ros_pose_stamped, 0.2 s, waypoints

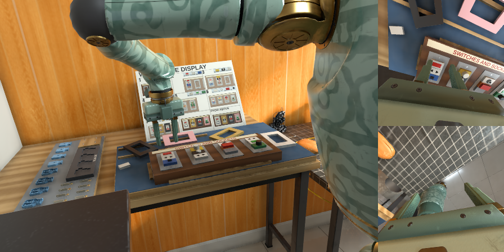R 465 -241 113, 0 0 -100, 0 -100 0, 110. L 278 528 101, 0 -1 -100, 45 -89 0, 42. Base. Camera -437 347 408, 93 14 -34, 12 -99 -8
right_pose: {position: {x: 0.4648, y: -0.2414, z: 0.1132}, orientation: {x: 1.000, y: 0.001, z: 0.000, w: 0.001}}
right_gripper: {position: 0.1100}
left_pose: {position: {x: 0.2782, y: 0.5275, z: 0.1010}, orientation: {x: 0.972, y: 0.234, z: -0.003, w: 0.002}}
left_gripper: {position: 0.0418}
base: {forward: 0.0000, left: 0.0000, turn_left: 0.000}

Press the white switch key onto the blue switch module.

right_pose: {position: {x: 0.4653, y: -0.2418, z: 0.1132}, orientation: {x: 1.000, y: 0.001, z: 0.000, w: 0.001}}
left_pose: {position: {x: 0.2697, y: 0.5875, z: 0.0918}, orientation: {x: 0.962, y: 0.273, z: -0.002, w: 0.002}}
base: {forward: 0.0002, left: 0.0002, turn_left: 0.000}
